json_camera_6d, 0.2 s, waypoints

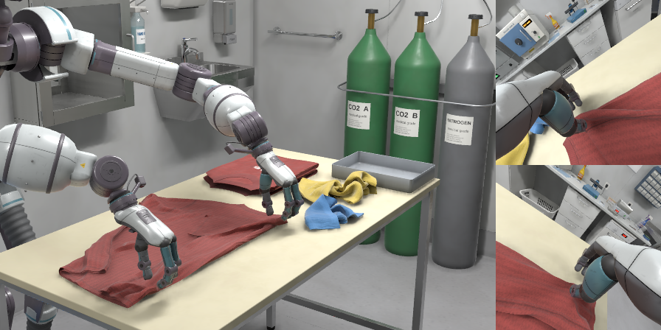R -208 252 1615, 0 96 29, 81 17 -56, 35, tips 21 30 153, 29 85 154, 6 85 154. L 87 133 2017, 0 95 30, -81 -18 56, 34, tips 21 -31 153, 30 -85 154, 6 -85 155. Base. Camera 764, 0 -96 -29
{"right": {"position": [-0.208, 0.252, 1.615], "rotation": [0.584, -0.236, 0.776, 0.811, 0.166, -0.560], "gripper": 0.035, "thumb": [0.021, 0.030, 0.153], "index": [0.029, 0.085, 0.154], "middle": [0.006, 0.085, 0.154]}, "left": {"position": [0.087, 0.133, 2.017], "rotation": [-0.590, 0.240, -0.771, -0.807, -0.175, 0.564], "gripper": 0.034, "thumb": [0.021, -0.031, 0.153], "index": [0.030, -0.085, 0.154], "middle": [0.006, -0.085, 0.155]}, "base": [0.000, 0.000, 0.000]}

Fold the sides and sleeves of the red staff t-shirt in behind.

{"right": {"position": [-0.217, 0.219, 1.610], "rotation": [0.585, -0.235, 0.776, 0.811, 0.168, -0.561], "gripper": 0.035, "thumb": [0.021, 0.029, 0.153], "index": [0.030, 0.085, 0.155], "middle": [0.006, 0.085, 0.154]}, "left": {"position": [0.078, 0.100, 2.010], "rotation": [-0.602, 0.236, -0.763, -0.798, -0.180, 0.575], "gripper": 0.035, "thumb": [0.021, -0.031, 0.153], "index": [0.030, -0.086, 0.155], "middle": [0.006, -0.086, 0.154]}, "base": [0.000, 0.000, 0.000]}
